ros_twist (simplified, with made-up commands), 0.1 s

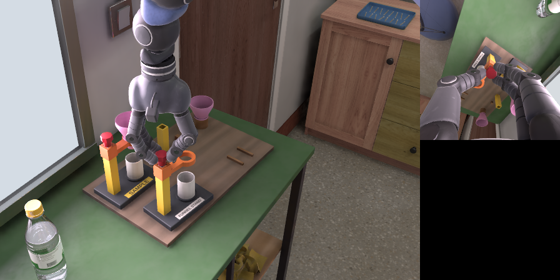R 644 -383 192, 0 0 -100, 99 -14 0, 12, tips 0 -18 176, 15 16 178, -15 16 178. Base. Camera 552 358 804, 0 -79 -62, -100 -1 2

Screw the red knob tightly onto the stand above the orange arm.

twist: {linear: {x: -0.001, y: -0.003, z: 0.000}, angular: {x: 0.01, y: 0.00, z: 0.05}}
gripper: {position: 0.000}
thumb: {thumb_x: 0.000, thumb_y: -0.071, thumb_z: 0.025}
index: {index_x: 0.000, index_y: 0.060, index_z: 0.020}
middle: {middle_x: 0.000, middle_y: 0.055, middle_z: 0.020}
cmd_vel: {linear: {x: 0.000, y: 0.000}, angular: {z: 0.00}}
